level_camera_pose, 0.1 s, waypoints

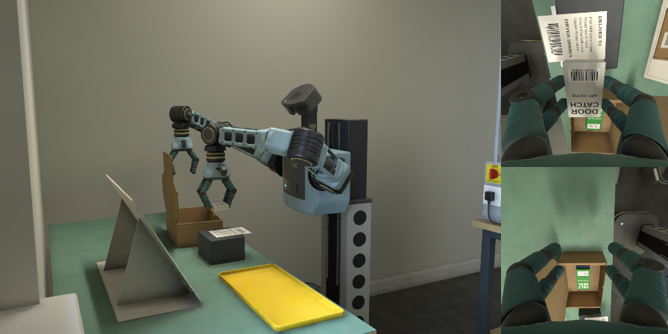R -270 244 1769, 1 100 0, 95 -1 32, 62, tips 19 -39 131, 19 39 131, -19 39 131, -19 -39 131. L -110 301 1411, 1 100 -1, -93 0 -36, 45, tips 19 30 130, 19 -31 131, -19 -30 131, -19 30 131. Base. Camera 456, 0 13 99, 100 1 0
R432561692501600500595499532062t500500500i500500500m500500500r500500500 L472575603501600499407500464045t500500500i500500500m500500500r500500500 B500500500

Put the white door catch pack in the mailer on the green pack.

R433561692501600500595499532062r500499500 L452580638500600499405500468030t500494499i500512497m500511498r500489498 B500499500
